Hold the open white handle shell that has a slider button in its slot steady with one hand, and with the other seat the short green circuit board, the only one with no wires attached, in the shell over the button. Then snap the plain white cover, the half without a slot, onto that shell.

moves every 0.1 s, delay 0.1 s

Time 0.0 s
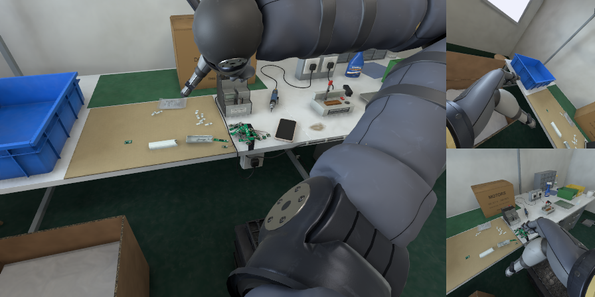C540 R494547361453576545561492579096t515488623i521606624m504606625r487607622l472604602e579517332 L411568292505531595600497495096t515512623i521394624m504394625r487393622l472396602e414615198

hold
Rm500498500
Ri498500500m500481499r500489501l500498501
Ri496500500m500456485r500458494l502476507
Ri495500500m502444462r502436467l506446496
Rm502457456r503448447l507438468
Ri498500500m502481468r502476454l504461454
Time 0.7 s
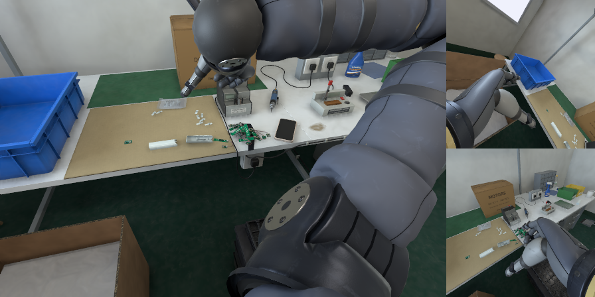C540 R494547361453576545561492579077t515488623i517605624m505554601r488551604l476565606e579517332 L411568292505531595600497495096t515512623i521394624m504394625r487393622l472396602e414615198

Rm501495486r501496475l502487462
Rm500499493r500500493l500501483
Rt500501500i499499500m500500495r500500496l501500495
R500504504500499500500t500509501i499491501l501500498
R500510511499497499500t500512501i500489501r500500499
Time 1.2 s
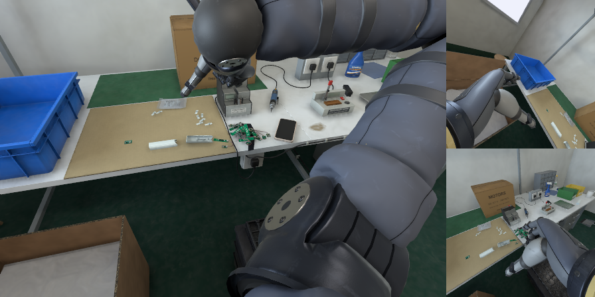C540 R494547361453576545561491579070t515489623i515604624m506544575r490540567l479539561e579517332 L411568292505531595600497495096t515512623i521394624m504394625r487393622l472396602e414615198

R501518521499495498500t500515501i500485501l500500499
R501527531498493498500t500513500i500487500e511523501
R501532537498492497500t500513500i500487500e513514494
R501534538498491497500r500500499e511507492
R502534538498491497500t501528497i502474497m500500497r500500498l500500498e507503494
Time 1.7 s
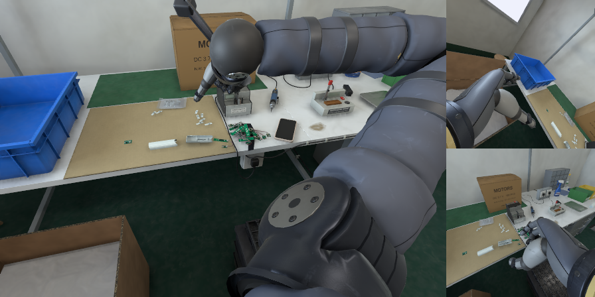C540 R494560376451579536551492586039t515509624i515583625m506544574r490540566l479539560e584526333 L411568292505531595600497495096t515512623i521394624m504394625r487393622l472396602e414615198

R502534539498491497500t500506500i500494500m500500499r500501500l501500500
R502535540498491496500t501524495i502478495m500500498r500501498l501500498
R501535540498491496500t500488501i499512501m500500502r500500501l500500501
R500535540498491497500
R501535539498491497500t499484502l500500501
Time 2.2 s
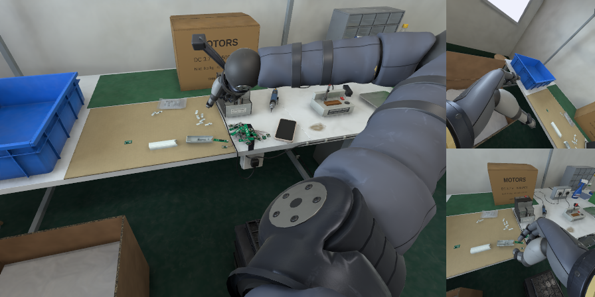C540 R494580396451584524535493594017t516525623i516569624m506544573r490540565l479539559e585529334 L411568292505531595600497495096t515512623i521394624m504394625r487393622l472396602e414615198

R501535539498491497500
R501535539498491497500i500502500
R500536539498491497500
R500536539498491497500
R499537538498491497500
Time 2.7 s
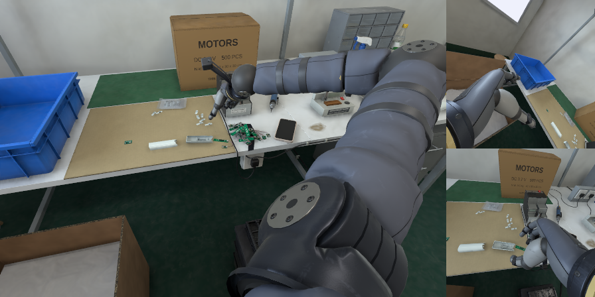C540 R494599417453587512517496598034t515513624i515580625m506544574r490540566l479539559e579536342 L411568292505531595600497495096t515512623i521394624m504394625r487393622l472396602e414615198

R498537537498491497500
R496537531498492497500
R494535522498493497500
R493527513499495498500
R495518506500497499500
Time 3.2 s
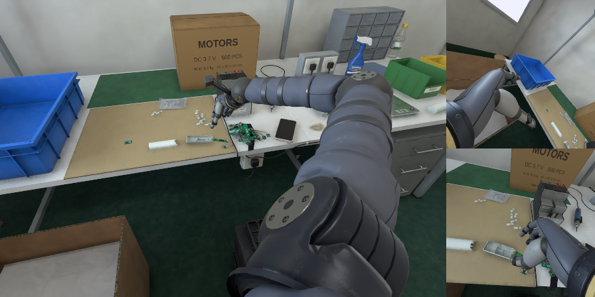C540 R492619432457590500501500600034t515513624i515580625m506544574r490540566l479539559e569552351 L411568292505531595600497495096t515512623i521394624m504394625r487393622l472396602e414615197

R497509501
R499503500500499500500
hold
R500500500
hold
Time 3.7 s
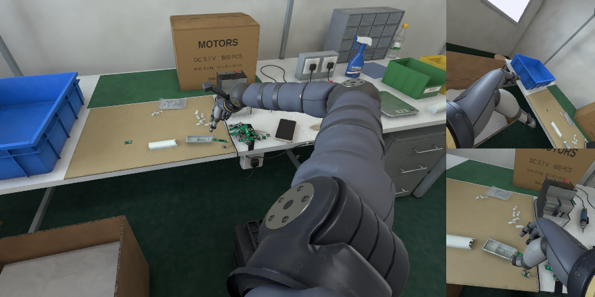C540 R491622433457590499499500600034t515513624i515580625m506544574r490540566l479539559e566557353 L411568292505531595600497495096t515512623i521394624m504394625r487393622l472396602e414615198

hold
hold
R498505499
R496511498
R492521497
R489528497500499500500
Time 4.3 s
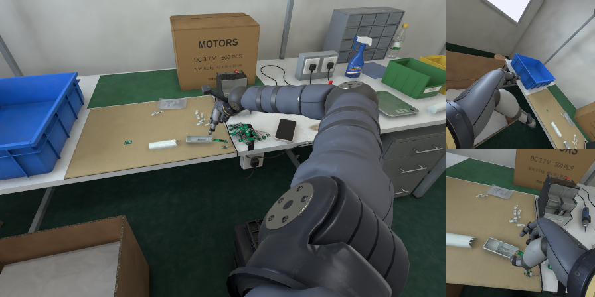C540 R490626433457591499499500600034t515513624i515580625m506544574r490540566l479539559e565558353 L411568292505531595600497495096t515512623i521394624m504394625r487393622l472396602e414615198

R488529497
R490524499
R492517499
R495510499
R498504500
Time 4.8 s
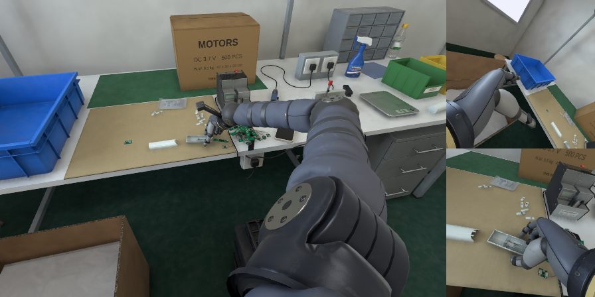C540 R485639432457590499498500600034t515513624i515580625m506544574r490540566l479539559e560566355 L411568292505531595600497495096t515512623i521394624m504394625r487393622l472396602e414615198

hold
hold
Rt500505500i500496500
Rt500506500i500495500
hold
Rt500504500i500496500
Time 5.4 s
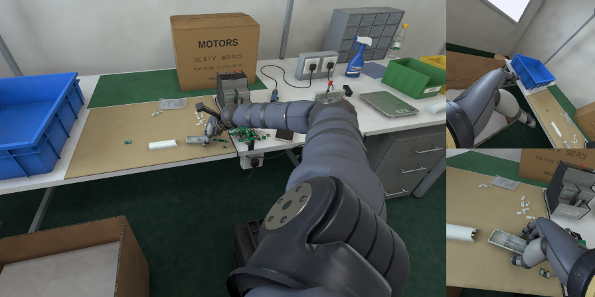C540 R484639432457590499498500600030t515516624i515577625m506544574r490540566l479539559e560567355 L411568292505531595600497495096t515512623i521394624m504394625r487393622l472396602e414615198

Rt500504500i500496500
Ri500496500
Rt500504500i500496500
Rt499504500i499496500
Rt499504500i499496500
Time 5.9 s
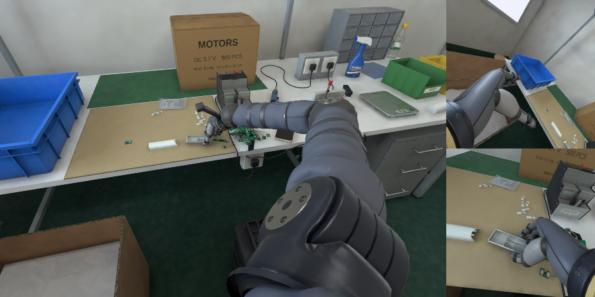C540 R484639432457590499498500600022t516521624i515572625m506544574r490540566l479539559e560567355 L411568292505531595600497495096t515512623i521394624m504394625r487393622l472396602e414615198

Rt500505500i500496500
Rt500503499
R500501500t501511497i502489497m500500498r500500498l500500498
Rt501518495i503481495m500500497r500500497l501500497
Ri502482495m500500497
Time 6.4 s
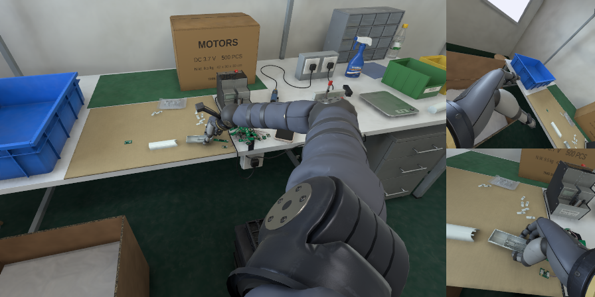C540 R484639432457590499498500600017t516524624i515569625m506544573r490540565l479539558e560567355 L411568292505531595600497495096t515512623i521394624m504394625r487393622l472396602e414615198

R500499499t500510498i501490498m500500497r500500497l501501497
R500492500t500508498i500493498m500500497r500500497
R500484500m500500497l500500498
R499481500i501492498m500500497r500500497l500500498
R500484500m500500497l500500498
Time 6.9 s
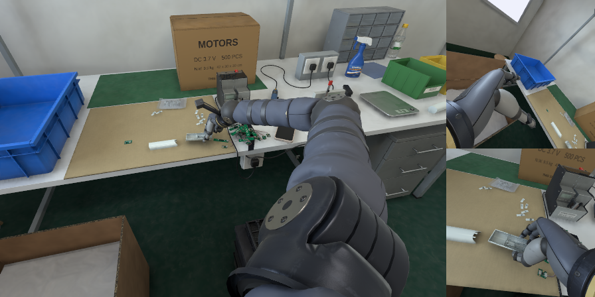C540 R484635431457590499498500600017t515524624i515569625m506544569r490540561l479540555e560566355 L411568292505531595600497495096t515512623i521394624m504394625r487393622l472396602e414615198

R500491500
Rt501508499m500500497r500501498l500501498
hold
hold
Rm500501498r500501499l500501499
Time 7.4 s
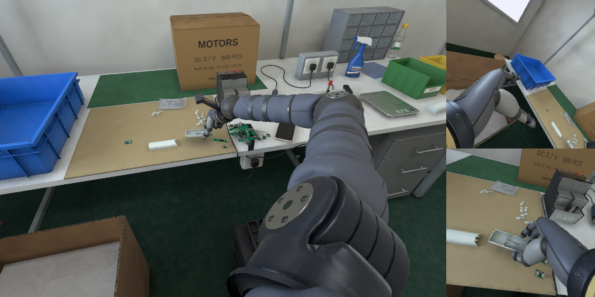C540 R484632432457590499498500600017t516524624i515569625m506544564r490541557l478541552e561564355 L411568292505531595600497495096t515512623i521394624m504394625r487393622l472396602e414615198

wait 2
Rr499501499 Lm500501500
Li498500500m500515500r500508501l500501501
Li496500500m500547485r500538496l502520507
Li495500500m501555465r502563471l505552498
Lm502543453r502555450l507563472
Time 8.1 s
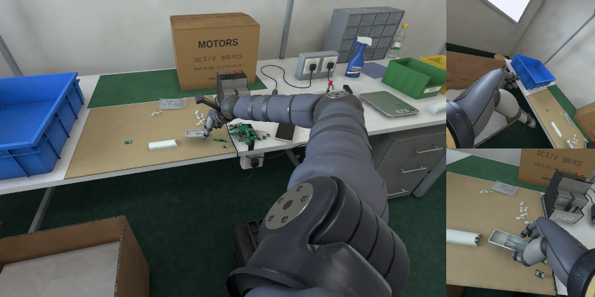C540 R484632432457590499498500600018t516524624i515569625m506545563r490542556l478542551e561564355 L411568292505531595600497495087t515512623i518395624m504426619r487417621l473407607e414615198

Li498500500m502519463r502529451l505543452
Lr501506472l503516462
Ll500499482
Lr501499497l500499495
R499499499500499500500 L500501501t500492501i499508501r500499498l500499496
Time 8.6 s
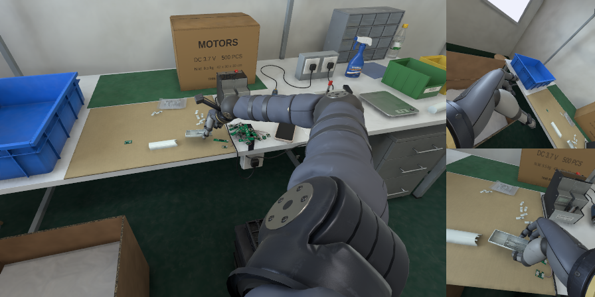C540 R484632432457590499498500600018t516524624i515569625m506545563r490542556l478542551e561564355 L411568292505531595600497495072t515512623i516395624m506456575r490460568l479461563e414615198

R497497497500498500500 L499504504500501500500t500488501i499511501
R494494495500497500500 L497508510501502500500t500487501i500512501r500500499
R491491493500495500500 L495513515502502500500t500487500i500513500
R487488491500492500500 L495516519502503500500t500487500i500513500
R483485488500489500500 L494519523502504500500t500493500i500507500m500500499
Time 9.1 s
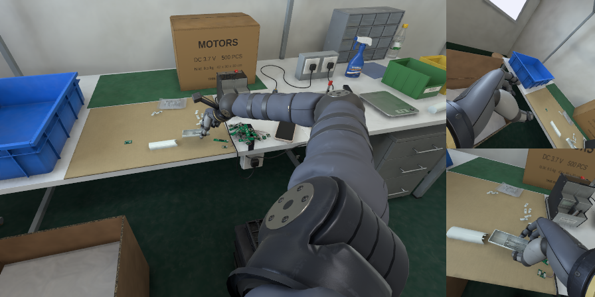C540 R481629429458591496491500600018t516524624i515569625m506545563r490542556l478542551e562563355 L409573297508530595600498492047t515496624i515412625m506457575r490460566l478461559e415617197

R478483484500487501500 L493521526502504500500t501474497i502524497m500500497r500500498l501500498
R473482480500485501500 L493522526502504500500t500496500i500505500m500500499r499500500l501500500e504504500
R467484476500483501500 L493522526502504500500t501477496i502523496m500500498r500500498l500500499e503503501
R463486474500482501500 L493522526503504500500t499510501i499489501m500500502r500500501l500500501e504503503
R461489472499481500500 L493522526503504500500i499490501
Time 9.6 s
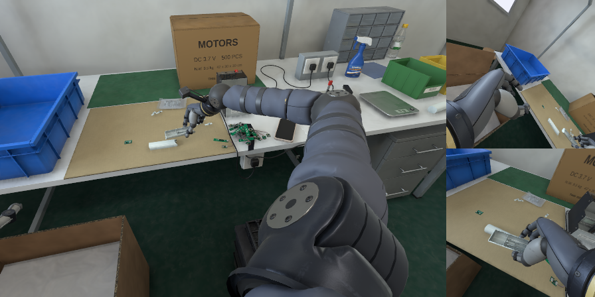C540 R467620418459590485465499594018t516524624i515569625m506545563r490542556l478542551e560564355 L406584312516526595599498484015t516475623i516433624m506457572r490460565l479461559e418619197

R460490471500481501500 L493521526502504500500
R459492471500481501500 L494521526502504500500t500506500
R459493470499481501500 L494521526502504500500
R458493470500481501500 L495521527502504500500
R458493469500481501500 L495520528502503500500
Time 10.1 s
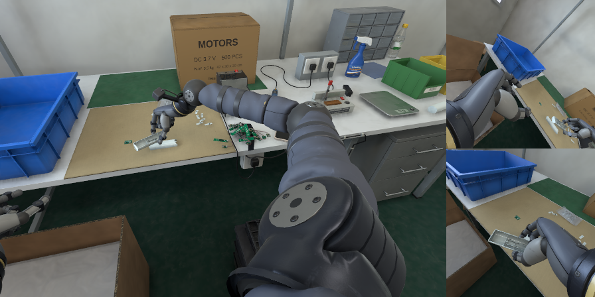C540 R445615402466590471434499575018t516524624i515569625m506545563r490542556l478542551e549572358 L403595326523522595597499476035t515488624i515419625m506457575r490460566l479461559e421620202

R458493469500481501500e465510504 L496519528502503500500
R458494470500481501500 L498517529502503500500
R460494471500482501500 L499516529501503500500e503493522
R464495473500484501500 L501515530501502500500e505492524
R470496478500487500500 L504512530501501500500e506491526
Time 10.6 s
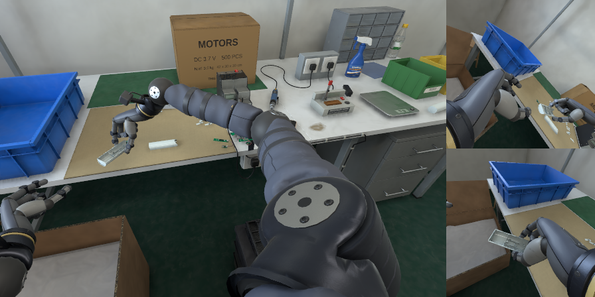C540 R423612385477589461412498548018t516524624i515569625m506545563r490542556l478542551e530578359 L402605342529519594596500470035t515488624i515419625m506457575r490460566l479461559e423618212

R475496482500489500500 L508510530e504489526
R481496486500492501500 L508507528e502488524
R488498490500495501500 L507505523e503489521
R494499495500497500500 L506503517e503491516
R497499498 L505502513500500500500e503492512
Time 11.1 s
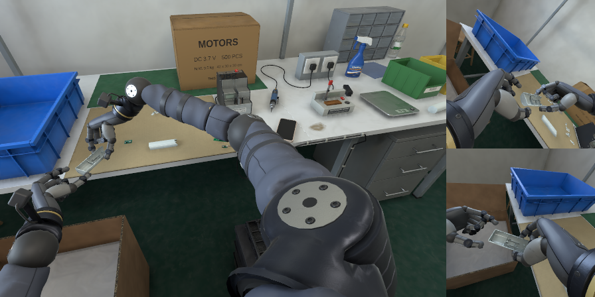C540 R413611377483589458406498533018t516524624i515569625m506545563r490542556l478542551e516579358 L406610357530518594595500470035t515488624i515419625m506457575r490460566l479461559e425612225

L503502510e503494510
R500500500 L503501509e503495509
L503502508e502495508
L502501507e501495507
L501500505
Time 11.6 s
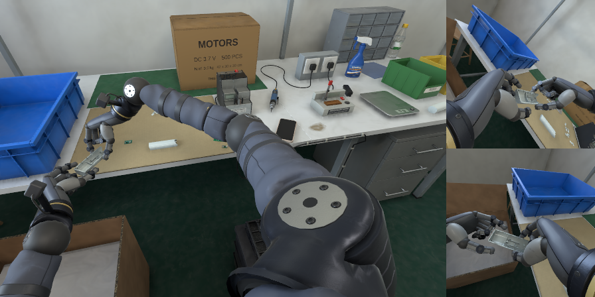C540 R412611377483589458405498532018t516524624i515569625m506545563r490542556l478542551e515579358 L407611363530518594595500469035t515488624i515419625m506457575r490460566l479461559e427609231

hold
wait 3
Lt500495500i500504500
Lt500494500i500505500
Li500505500
Lt500496500i500505500
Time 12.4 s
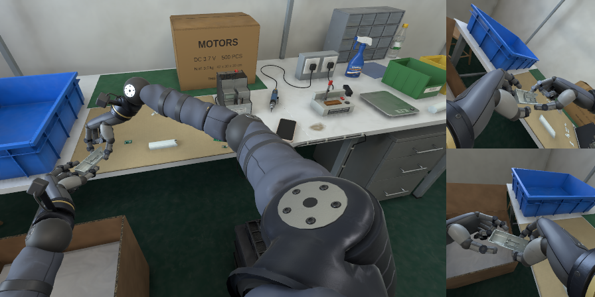C540 R412610377483589458405498532018t516524624i515569625m506545563r490542556l478542551e515579358 L408611363530518594595500470030t515484624i515422626m506457575r490460566l479461559e427608232

Lt500497500i500505500
Lt500497500i500505500
Lt500497500i500506500
Lt500496500i500506500
Lt500496500i500506500
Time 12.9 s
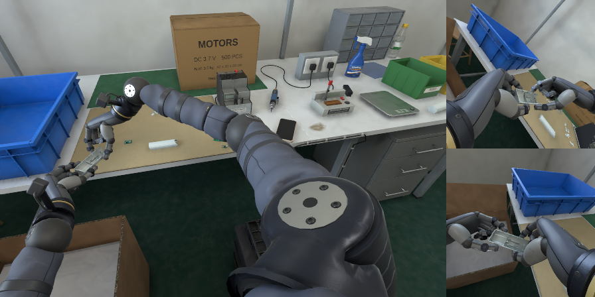C540 R412610377483589458405498532018t516524624i515569625m506545563r490542556l478542551e515579358 L408611363530518594595500470022t515480624i515429626m506457575r490460566l479461559e427608232

Lt500501500i500502500
Lt500494499i501507498m500500499r500500499
Lt501488497i502513496m500500497r500500497l500500497
Lt501482496i502516495l501500497
Lm500500497r500500497
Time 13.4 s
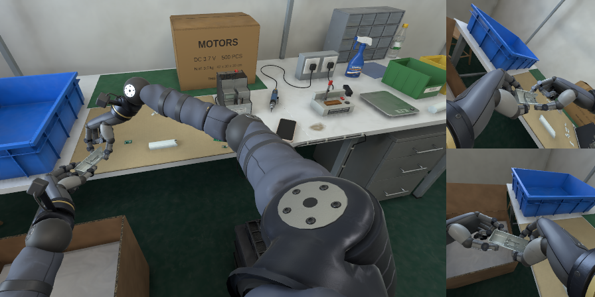C540 R412610377483589458405498532018t516524624i515569625m506545563r490542556l478542551e515579358 L407611363530519594595500470019t515478624i515433625m506457573r490460565l479461559e427608232

Lt501482496i502516495m500500497r500500497l501499498
Li503517495m500500497l501500498
Lm500500497r500500497l500500498
Rt502508498r500501500 Lt502482496m500500497r500500497l500500498
Rt501504500i500498501 Lm500500497l500500498
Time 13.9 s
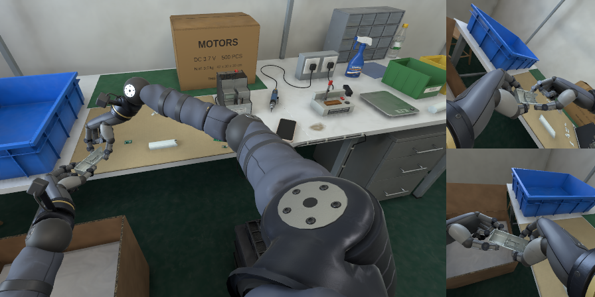C540 R412610377483589458405498532018t516524624i515569625m506545563r490542556l478542551e515579358 L408611363530518594595500470017t515477624i516433625m506456569r490460561l479460555e427608232

Rt500491502i499513502m500499503r500500501 Lm500500497r500499497l500499498
Rt499475501i499524501m500499506r500498503l500499501
Rt499469499i500534497r500498506l500499503 Lm500500497l500499499
Rt500475498i501525497m500500506r500499505l500499505
Rt500486498m500500506l501499504 Lm500499498r499499499l500499499
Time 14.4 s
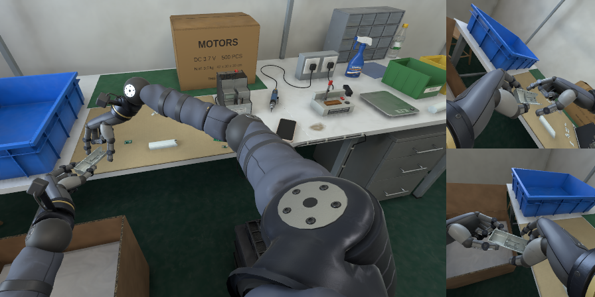C540 R412610377483589458405498532049t515504626i514592626m506544568r490541559l478541552e515579358 L408611363530519594595500470017t515477624i516433625m506456565r490459557l479459552e427608232

Rt500492498m500500505r500500502
Ri500501500r500500502l500500502
R500498500t500506501i500497501r500499504l501499504 Lr500498499
R501492503t500515501i500488501
R503484508t500515499i500488501r500500502 L500500499
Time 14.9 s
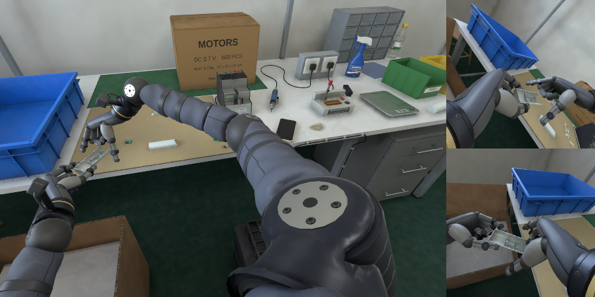C540 R412610377483589458405498532070t515489623i515604624m506544574r490540564l478540558e515579358 L408611363530519594595500470018t515477624i516433625m506455563r490458556l478458551e427608232

R505479520503503500500t500511495i500488498 L499500496
R506479531507507501500t500510489i500489489 L498500493e491499493
R507489537510511502500t501511484i501487482 L496500488e485498488
R506501540513513503500t501511487i501489485 L494499484e482499483
R504508540514513503500t500504496i500497497 L493500478e482502477
